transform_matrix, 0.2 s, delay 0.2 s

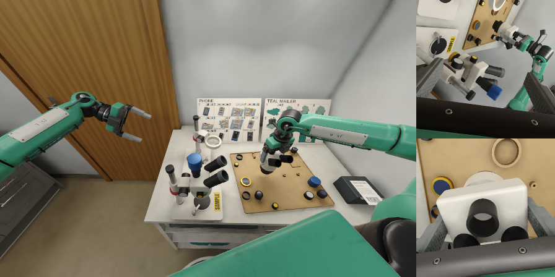R 447 -445 177, 0 -1 -100, 3 -100 1, 98. L 646 93 327, -29 -81 -50, 9 -55 83, 110. Base. Camera 135 -29 687, 70 -22 -68, -30 -95 0
right matrix: 1.000 0.028 0.000 0.447 0.028 -1.000 -0.010 -0.445 0.000 0.010 -1.000 0.177; gripper: 0.098
left matrix: 0.952 0.089 -0.293 0.646 -0.199 -0.548 -0.812 0.093 -0.233 0.832 -0.504 0.327; gripper: 0.110
base: 0.000 0.000 0.000

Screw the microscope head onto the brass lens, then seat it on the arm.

right matrix: 1.000 0.027 0.000 0.445 0.027 -1.000 -0.002 -0.363 0.000 0.002 -1.000 0.179; gripper: 0.085
left matrix: 0.952 0.088 -0.293 0.646 -0.199 -0.547 -0.813 0.095 -0.232 0.833 -0.503 0.327
